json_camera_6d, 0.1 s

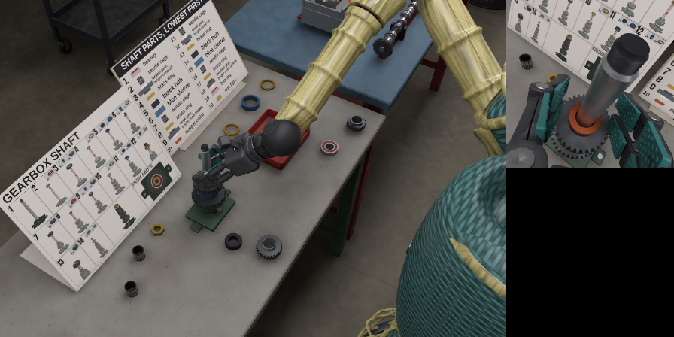R -112 4 1364, -76 31 57, 16 -76 63, 58. Base. Camera 1223, 0 -64 -77
{"arm": {"position": [-0.112, 0.004, 1.364], "rotation": [-0.633, -0.564, -0.529, 0.156, -0.763, 0.627], "gripper": 0.058}, "base": [0.000, 0.000, 0.000]}

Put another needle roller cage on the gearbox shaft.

{"arm": {"position": [-0.092, 0.001, 1.353], "rotation": [-0.634, -0.563, -0.530, 0.156, -0.764, 0.626], "gripper": 0.058}, "base": [0.000, 0.000, 0.000]}
